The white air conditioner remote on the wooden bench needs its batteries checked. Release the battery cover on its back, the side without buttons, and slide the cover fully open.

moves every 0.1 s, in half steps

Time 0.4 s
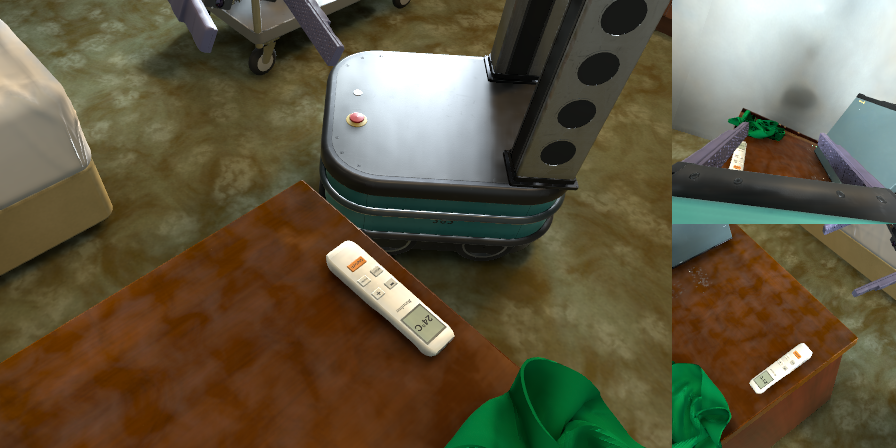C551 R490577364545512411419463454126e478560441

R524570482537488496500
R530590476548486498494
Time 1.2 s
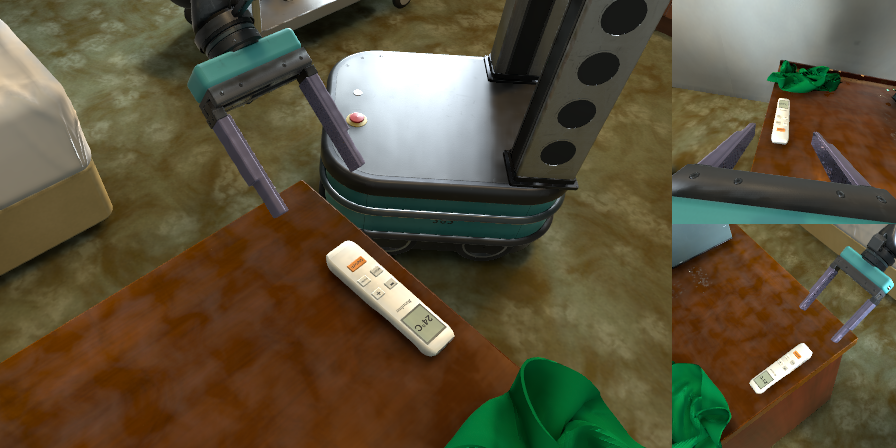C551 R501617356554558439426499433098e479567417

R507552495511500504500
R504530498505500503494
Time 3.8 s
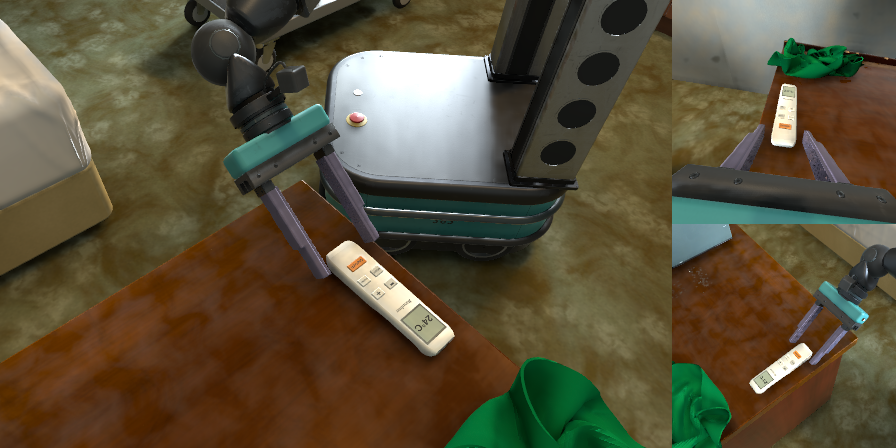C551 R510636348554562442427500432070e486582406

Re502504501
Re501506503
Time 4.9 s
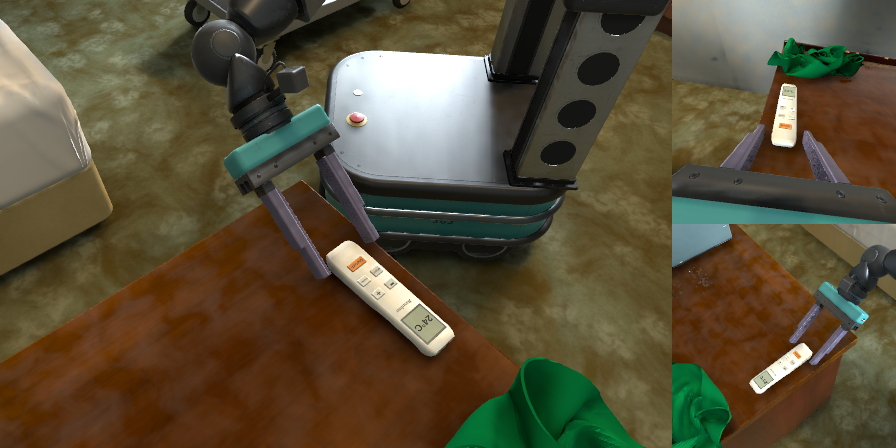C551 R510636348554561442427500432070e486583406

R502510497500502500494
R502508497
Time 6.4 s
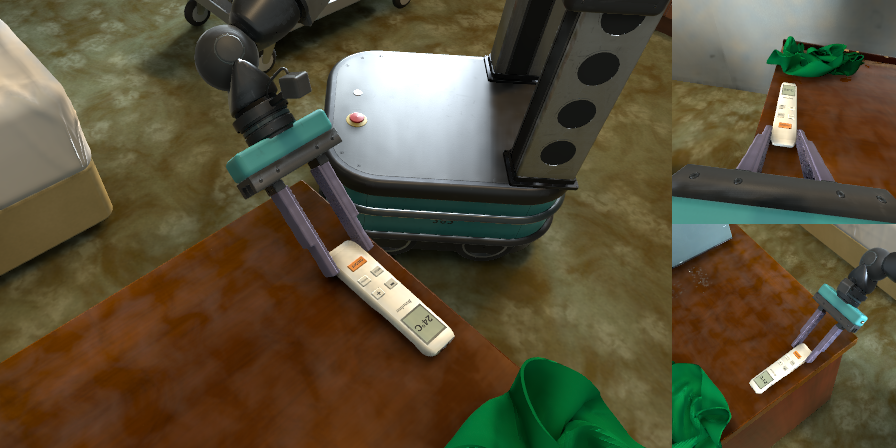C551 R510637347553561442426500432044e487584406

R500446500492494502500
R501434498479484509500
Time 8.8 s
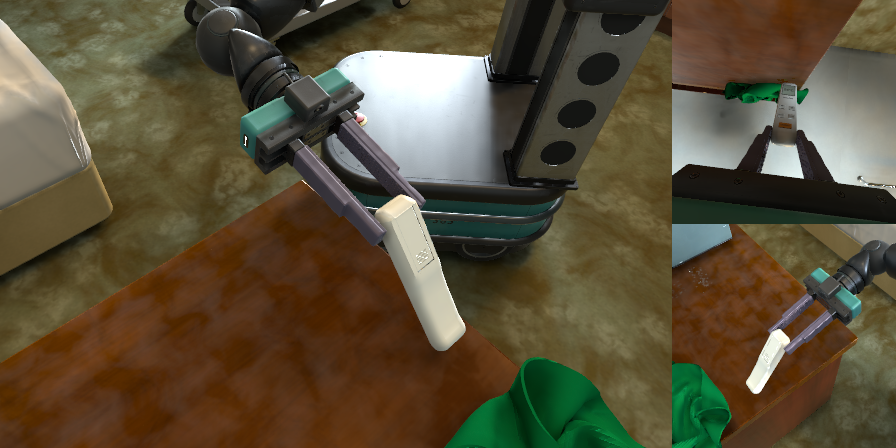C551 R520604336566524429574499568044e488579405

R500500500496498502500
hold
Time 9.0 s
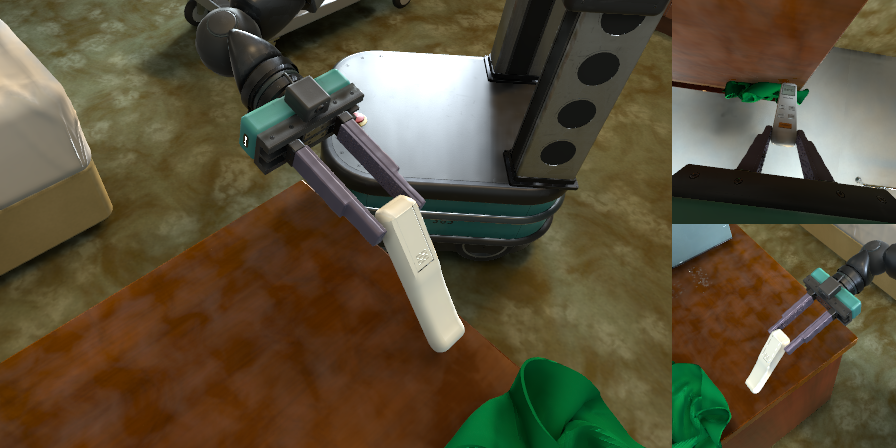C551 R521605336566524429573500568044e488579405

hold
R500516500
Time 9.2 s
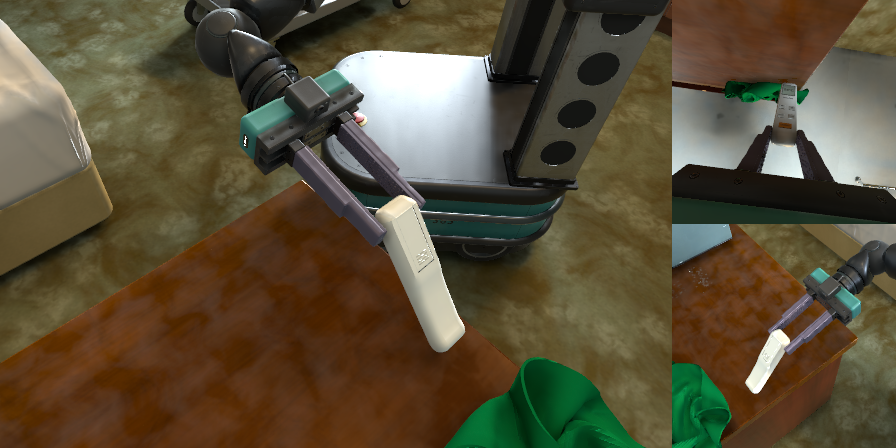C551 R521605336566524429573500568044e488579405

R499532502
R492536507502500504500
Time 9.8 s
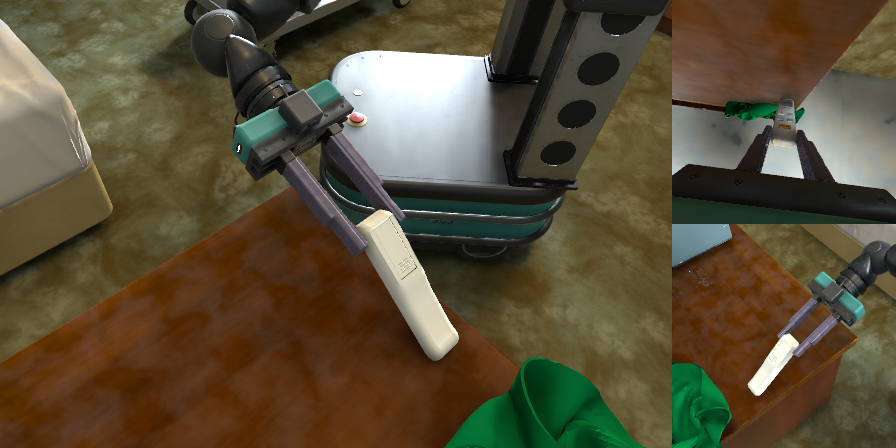C551 R516616340562540433573500568045e487580406

R472550528537500535500
R473554526541500540500
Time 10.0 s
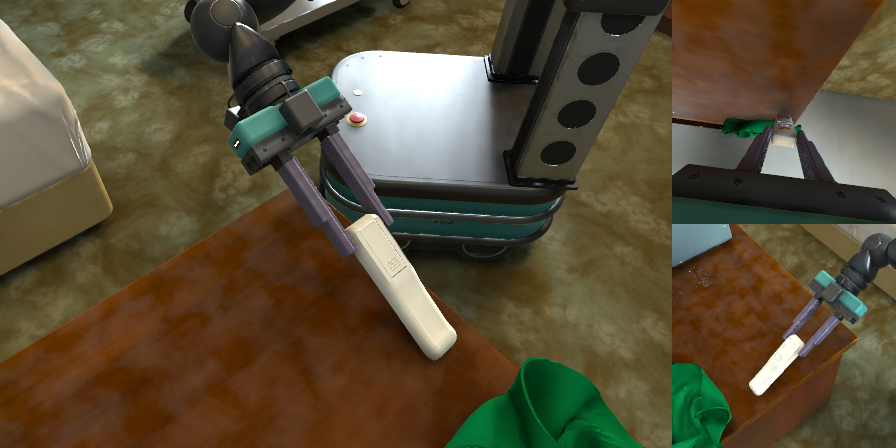C551 R513622343556557440573500568045e488575405

R477556524543500541500
R482558519543500541500
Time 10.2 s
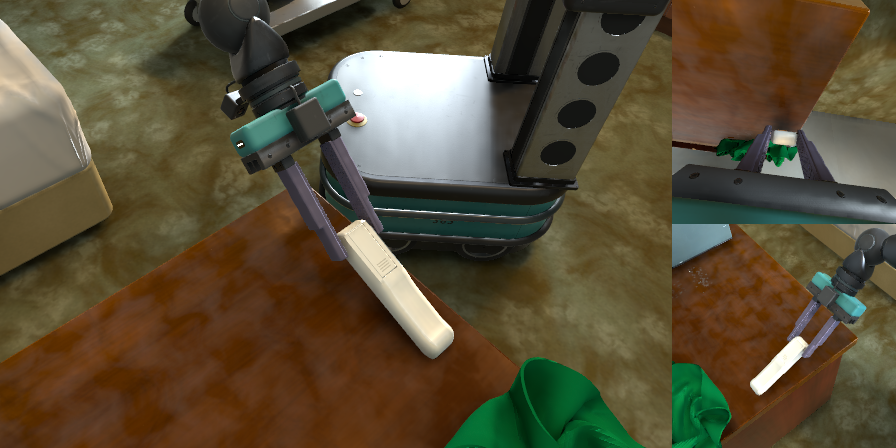C551 R511628346547573450573500568045e491571402

R486554517541500540500
R489546512537500535500
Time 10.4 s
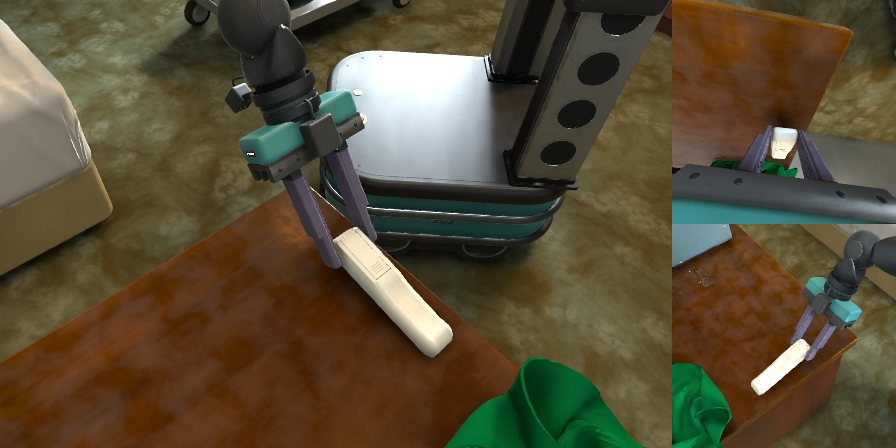C551 R510633347536585461573500568045e496568397

R492538507531500530500
R495532504523500520500
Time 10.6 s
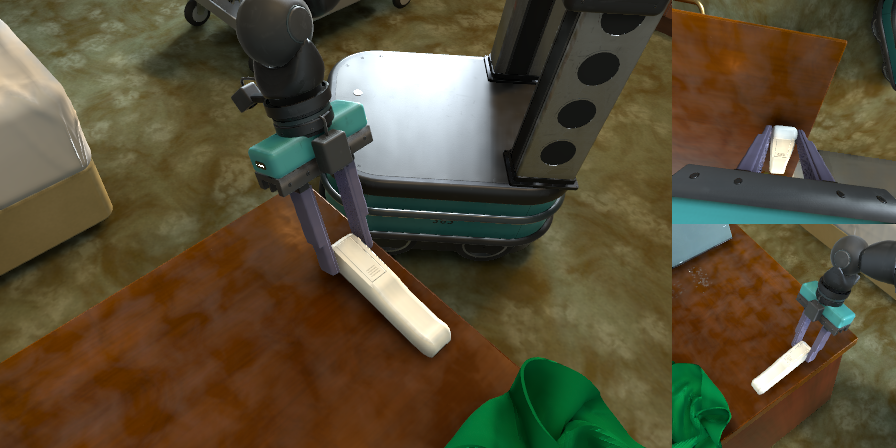C551 R509637348528591471573500568045e500566391

R498524503515500513515
R498512503
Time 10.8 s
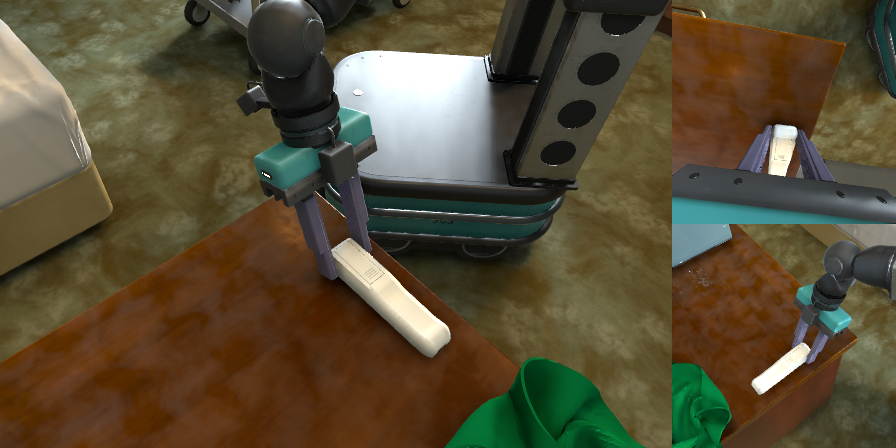C551 R509639348524594475573500568045e502567388

R499504502502500504500
hold
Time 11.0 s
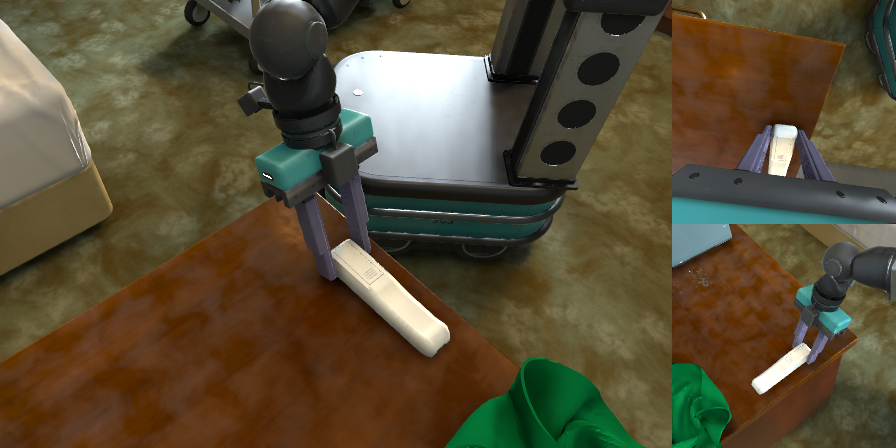C551 R509639348523594475573500568057e503567388

hold
hold
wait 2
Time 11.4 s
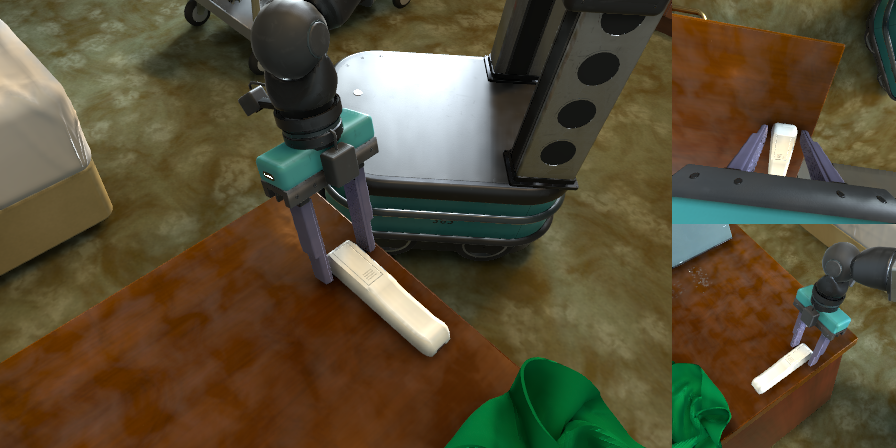C551 R509639348523594475573500568060e503567388

R500482500
R500464500
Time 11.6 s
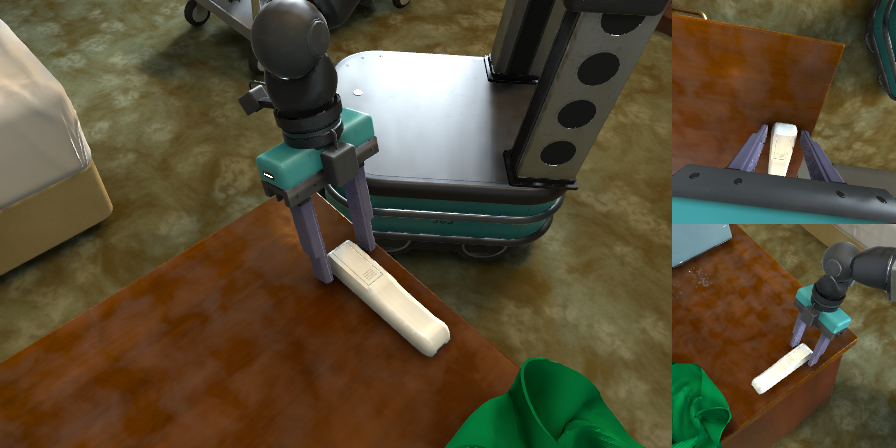C551 R509638348523594475573500568060e503566388

R501454498501494503500
R503458495500484507500
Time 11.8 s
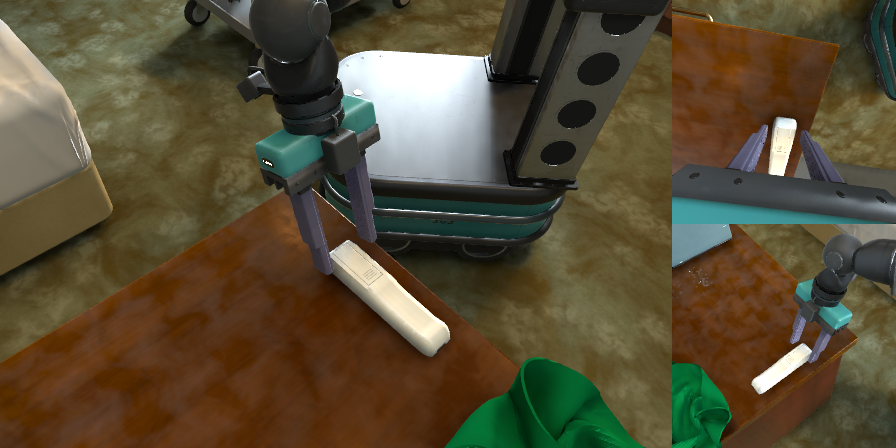C551 R509633348523594475572501569060e504562387

R509470489502462517500
R511482481503442527494
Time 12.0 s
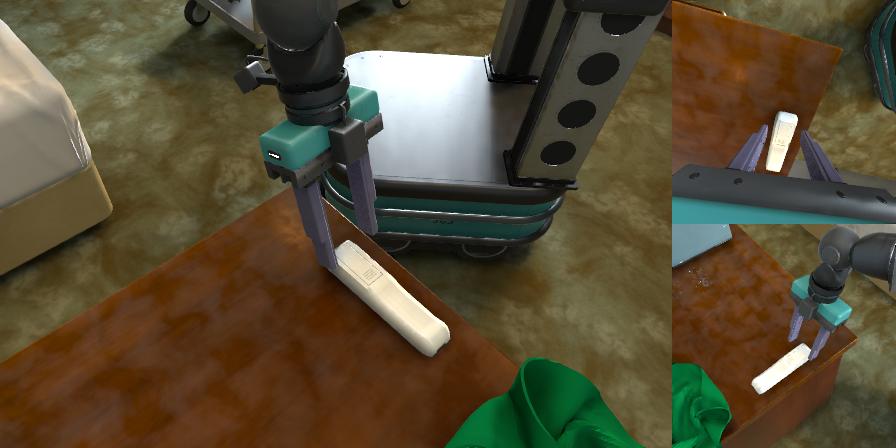C551 R510630347520595478564504577060e506558385

R516494477505424535500
R516500472505414542500
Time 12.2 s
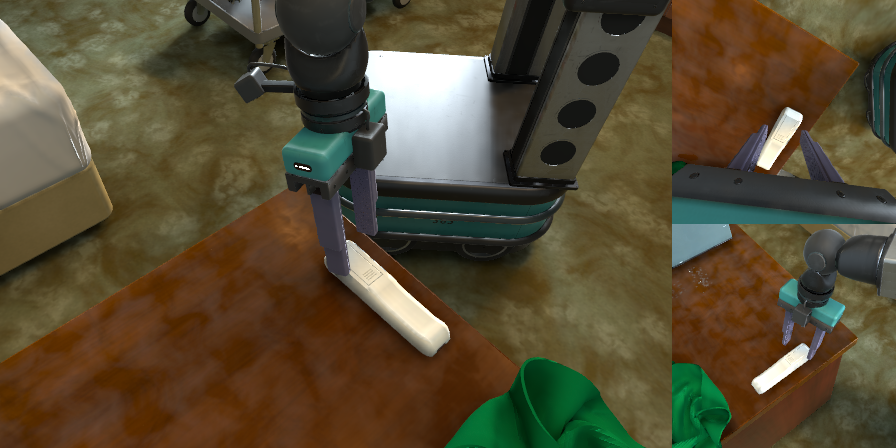C551 R511629345513598485540509591060e511556379

R519504472506406545500
R519506472506404545494
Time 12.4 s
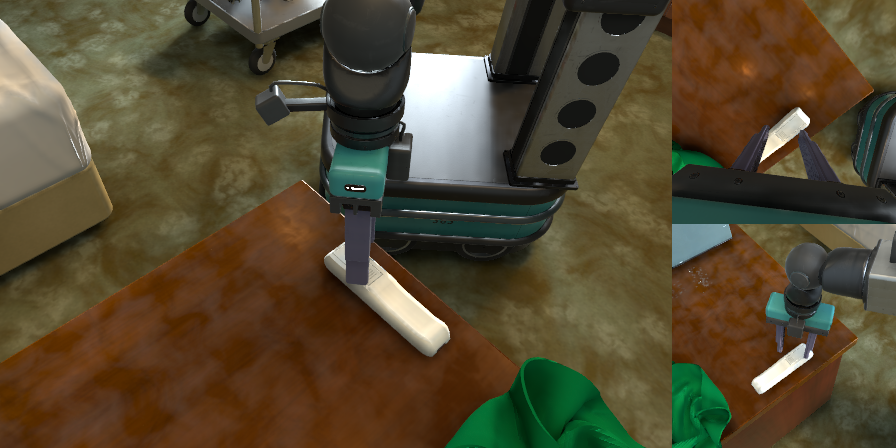C551 R513629342502599490506510599054e519556373

R519508472504408544500
R517510475505416540494
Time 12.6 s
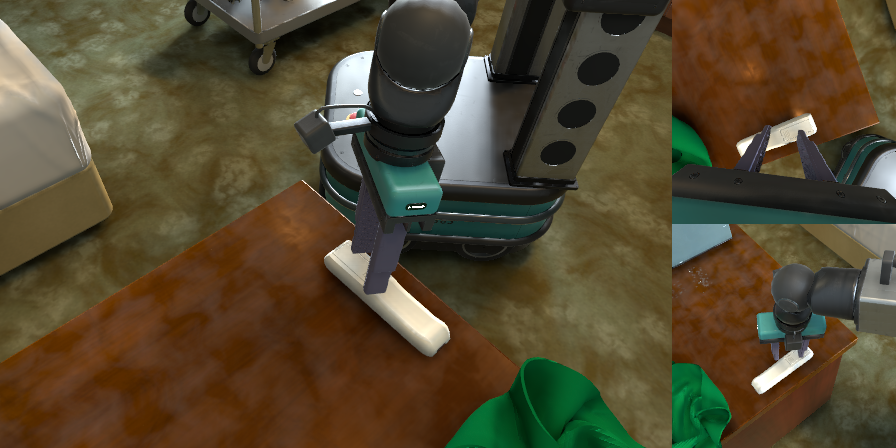C551 R515630339489599490471506596048e528557370

R515512479503432532500
R510512483502448524500
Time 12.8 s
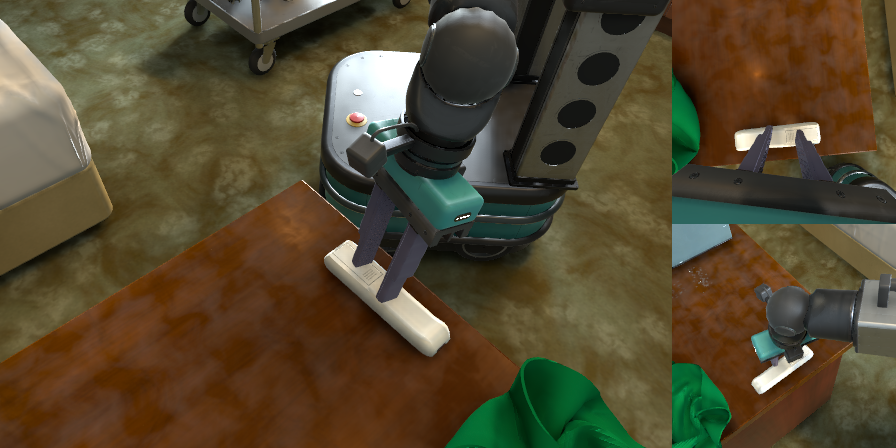C551 R517631336480597488447500585042e535559369

R506508490502464517500
R504506493500478512500
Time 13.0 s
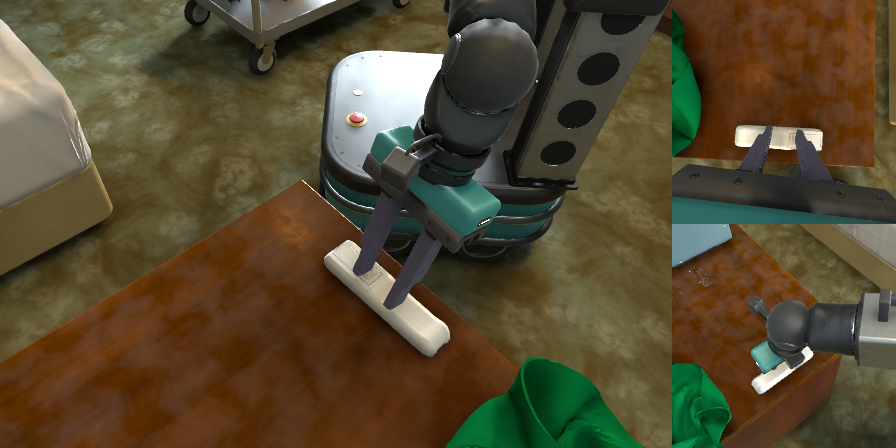C551 R517632335475596486436495576042e538560369

R502504497500490504500
hold
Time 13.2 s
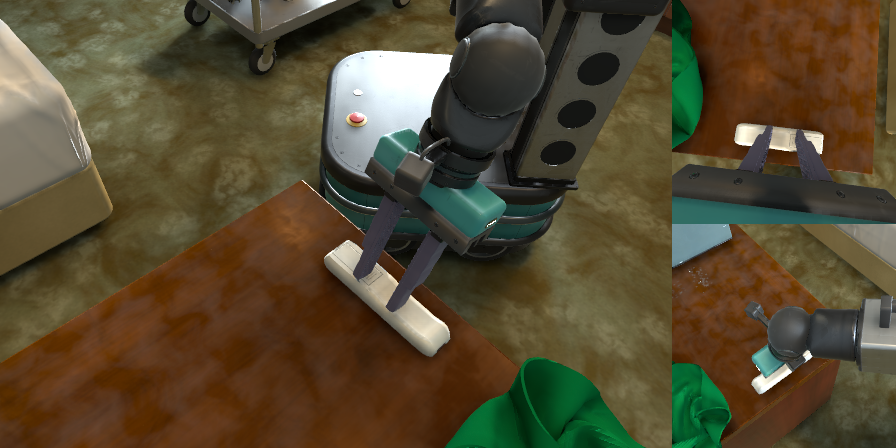C551 R518633335473595484432493573042e540561370

hold
R500500500500500500500
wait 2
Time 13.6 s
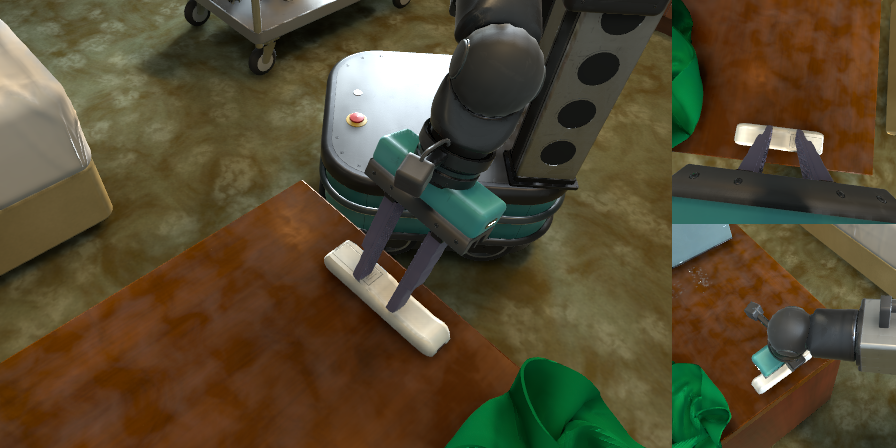C551 R518633335474595484432493573042e540561370

R503502499
R504502498
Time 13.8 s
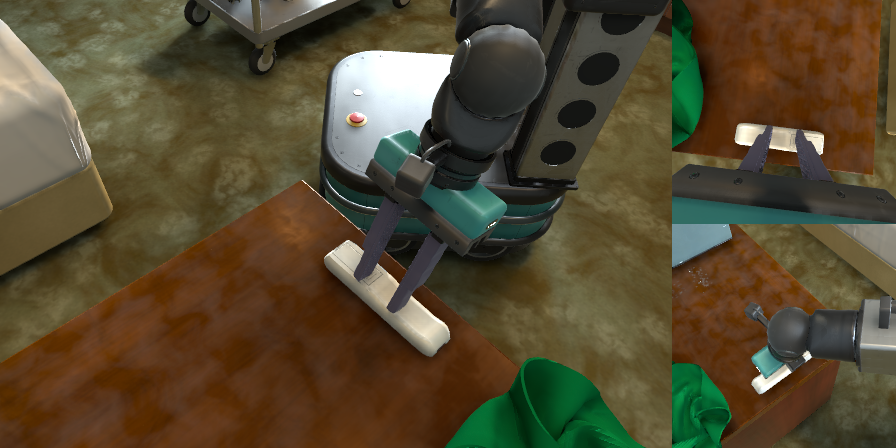C551 R518633334474595484432493573042e540561370

R505504496
hold
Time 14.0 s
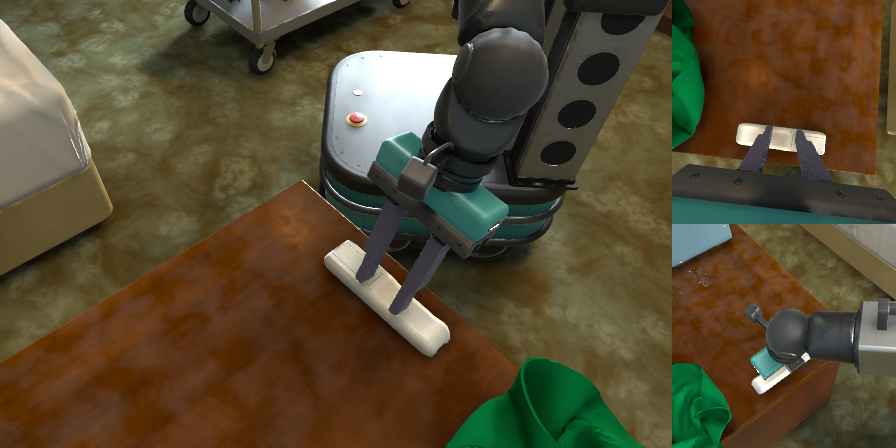C551 R518634334474595484432493573042e540562369

R501502498
R500502500
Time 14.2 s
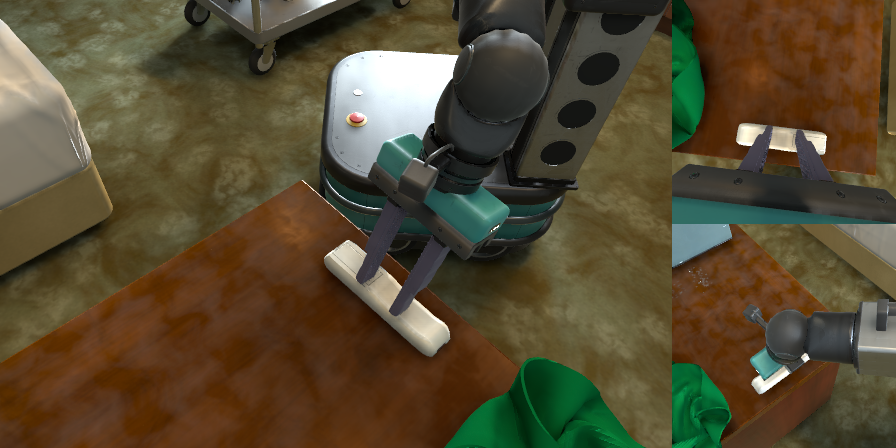C551 R518634334474595484432493573042e540562369

hold
R500502500
hold
R500502500
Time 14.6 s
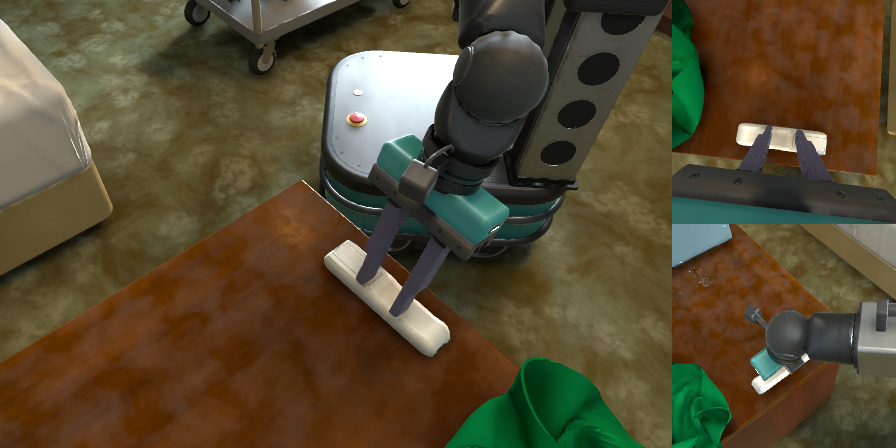C551 R518634334474595484432493573042e540562369

hold
R500504500
hold
R500500500
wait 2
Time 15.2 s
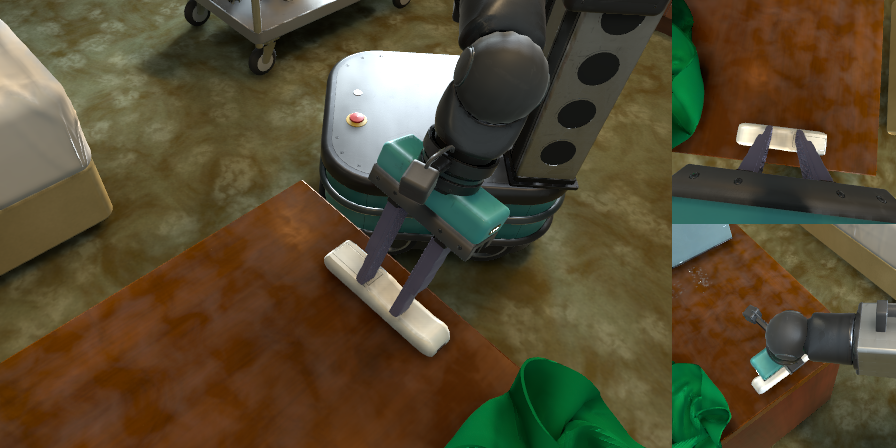C551 R519634334473595484432493573042e540562369

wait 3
R500502500
R500504500498500499503
R499504502
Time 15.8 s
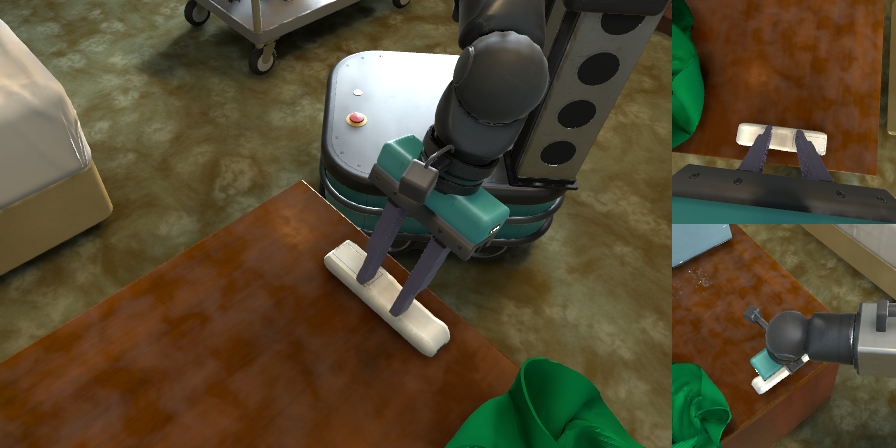C551 R519634334474595484432494573042e540562369

R496504502498500499506
hold
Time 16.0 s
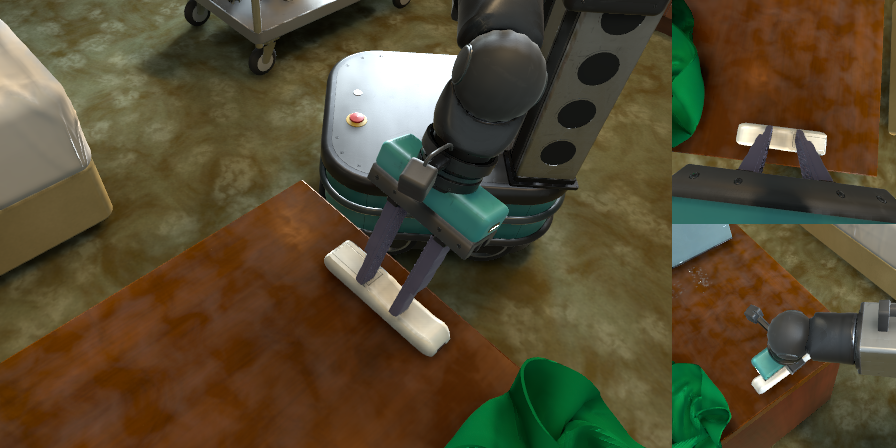C551 R518634334474595483432494573045e540562370

R495504504499500497507
R495504504
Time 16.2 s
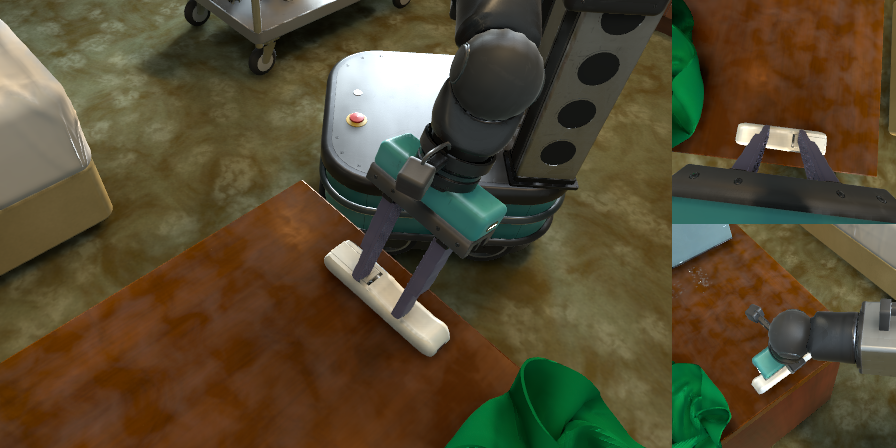C551 R518634334474595483432495573052e540562370

R495504504500500500508
R498504503500500500500
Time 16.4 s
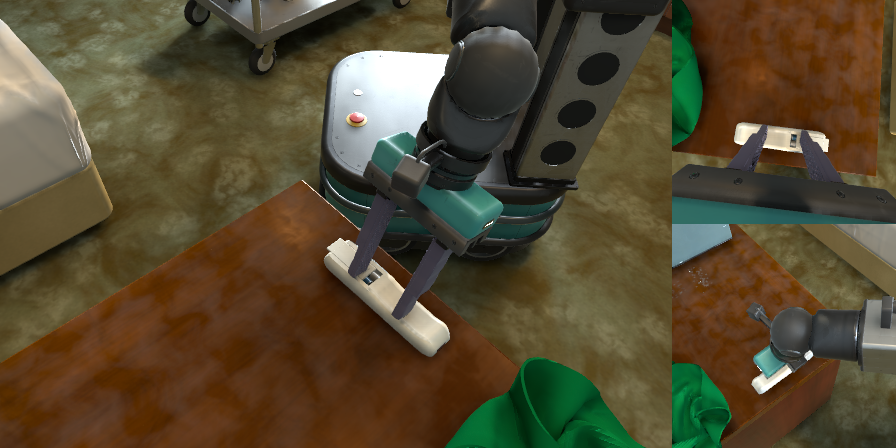C551 R518634335474595483432495573060e539562371

R498504503498500499511
R495504504
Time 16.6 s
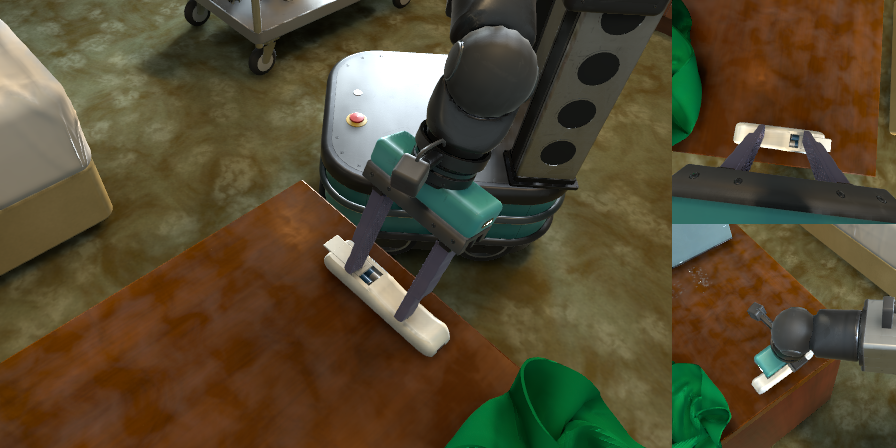C551 R517634335475595483432495573071e539562371

R496504502500500500512
R495504504
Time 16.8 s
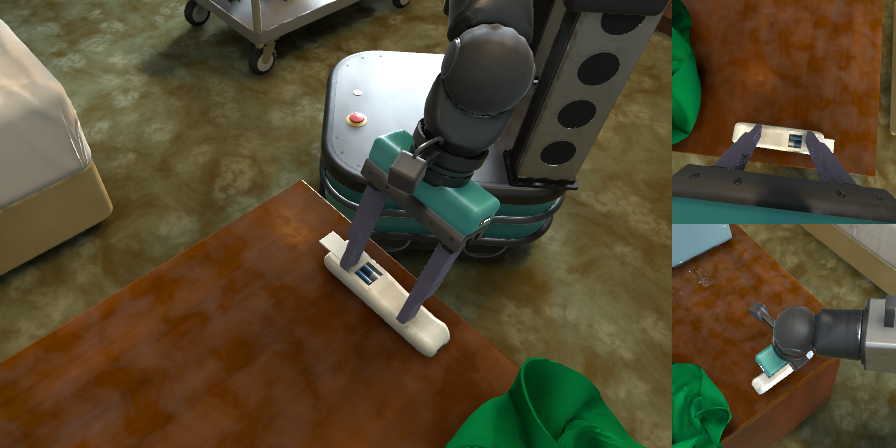C551 R517634335475595483432495573083e539562372

R495504504499500497512
hold
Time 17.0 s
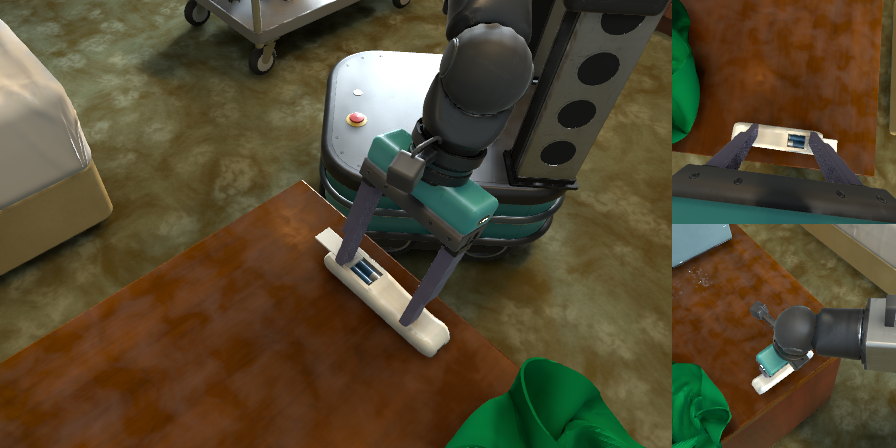C551 R517634336475595483432496573095e538562372

R495504504498500499511
R495504504
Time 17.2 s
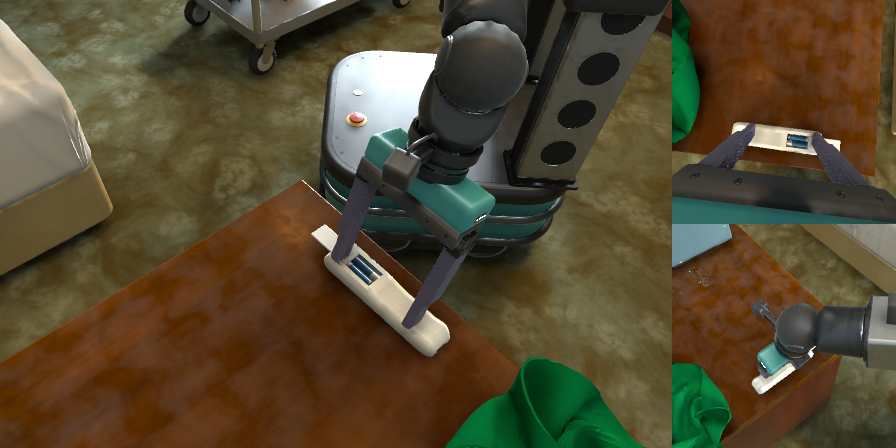C551 R516634336476595482432496573106e537562373

R495504504500500500507
R495504504
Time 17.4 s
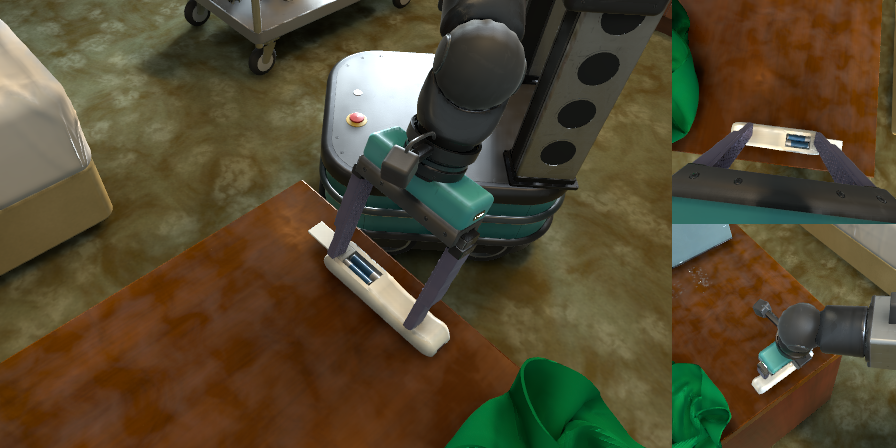C551 R516634336476595482432497573113e537562373

R495504504500500500506
hold
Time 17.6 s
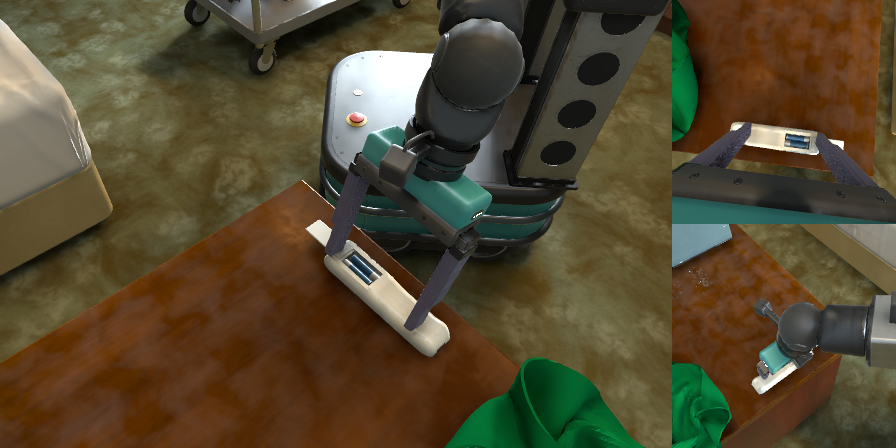C551 R516634337476595482432497573119e537562374

R498504503
hold
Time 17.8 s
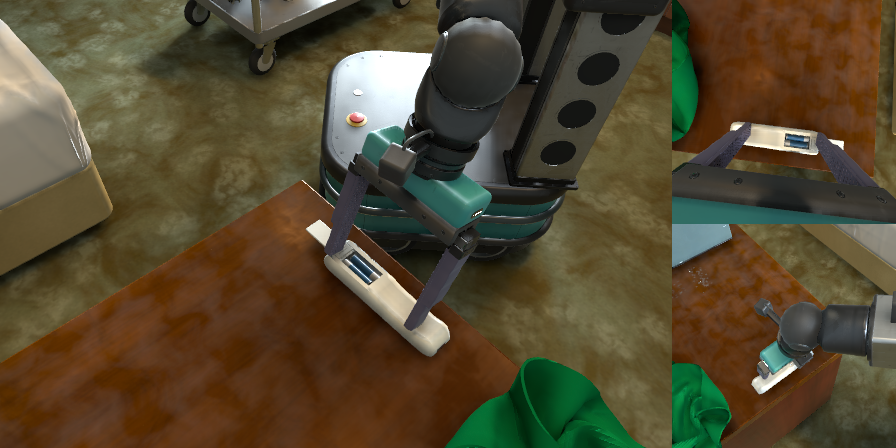C551 R516634337476595481432497573119e537562374

hold
R496494502
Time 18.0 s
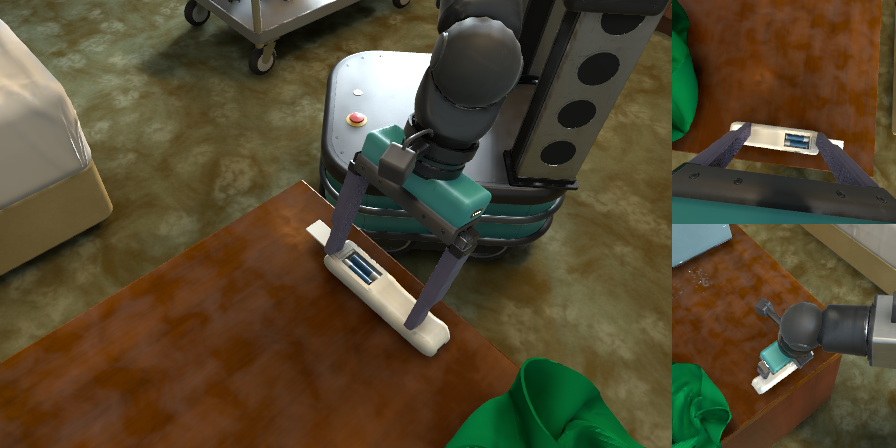C551 R516634337476595481432497573119e537562374

R496482502500504496500
R499474502500516484500
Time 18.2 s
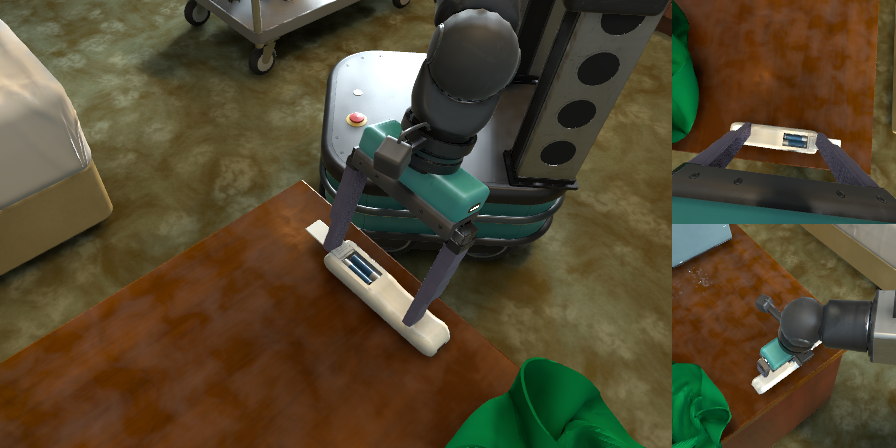C551 R515632337478596482434499575119e536561374

R498474503499532469494
R495482509497552450500
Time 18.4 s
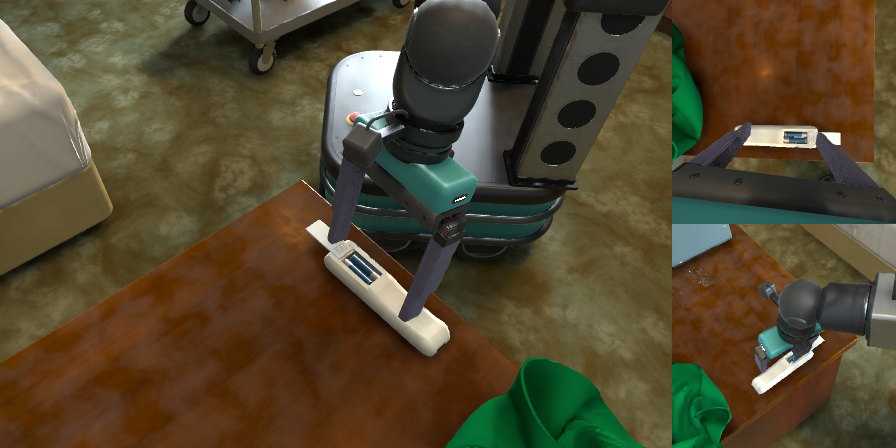C551 R515629338488598484445507583119e531557373

R492486514496568435500
R490492517497576425500
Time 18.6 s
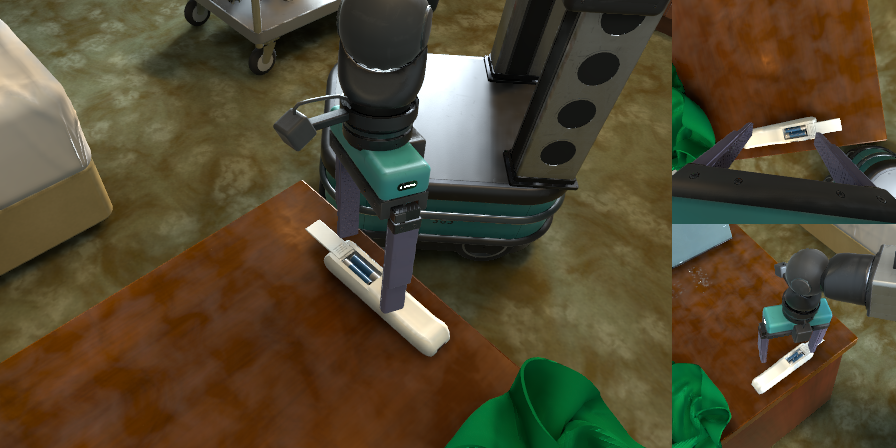C551 R514628339508598482472519594113e520556375

R490498522496580419494
R489504524496582419500
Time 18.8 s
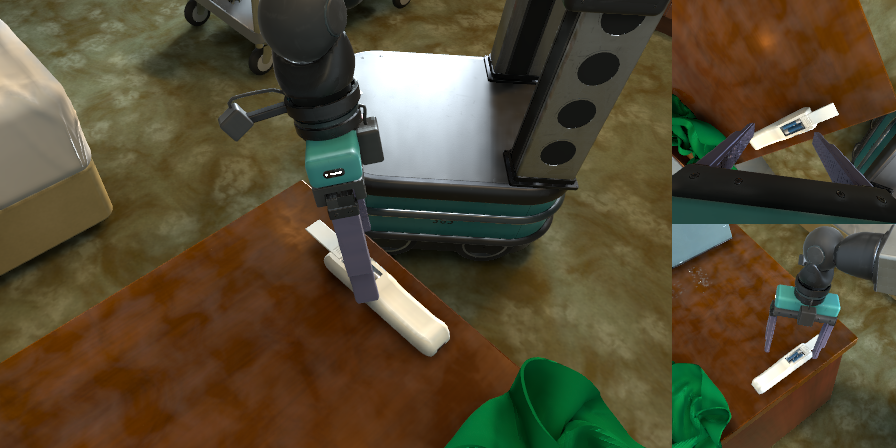C551 R513628342530592475508524597107e506558380

R489508524496582419494
R489514519496576424500
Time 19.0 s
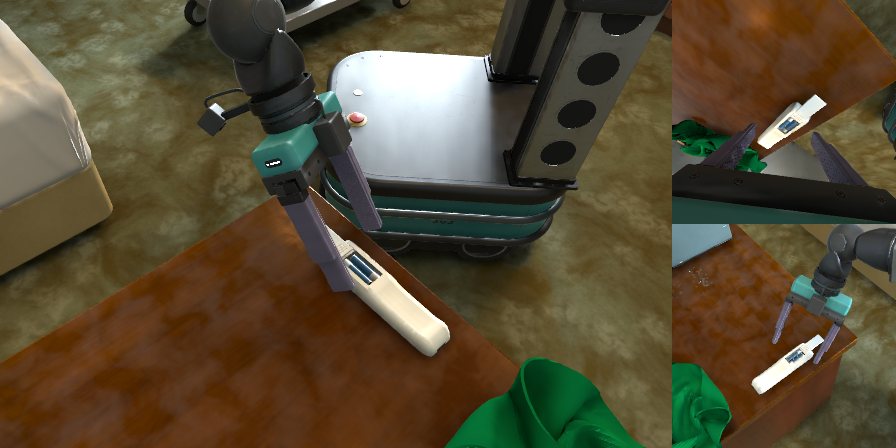C551 R512629344546580462542518589101e495565389

R488520516495568432494
R492526514498552448500
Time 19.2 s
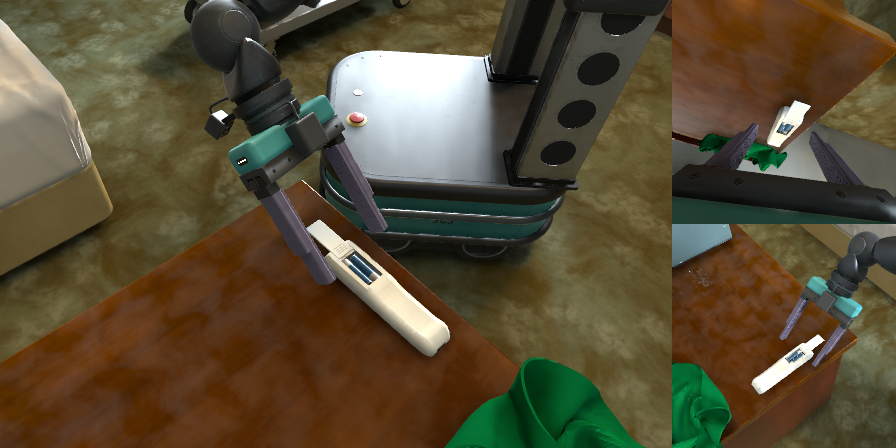C551 R511632346552568449564508576095e489574399

R494530510498536464494
R497530505499520481500
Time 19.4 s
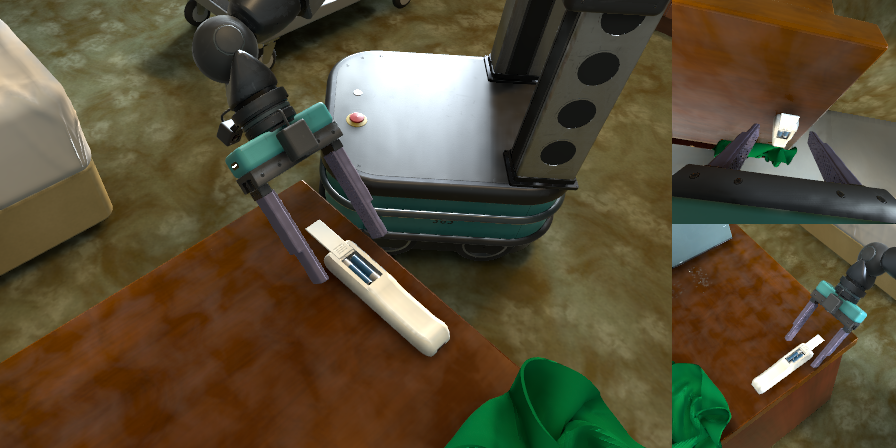C551 R510635347554562443573500568089e487581405

R498526503500506496494
R500516500500500500500
